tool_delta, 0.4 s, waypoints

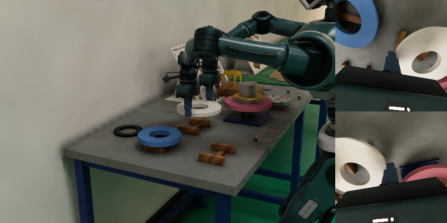R 162 525 1730, 0 100 0, 50 0 87, 0. L 65 522 1560, 0 100 -1, 47 1 88, 0. Base. Camera 620, -1 31 95, 100 3 0

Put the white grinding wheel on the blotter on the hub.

R467534427504500499500 L467556426496500501500 B500500500
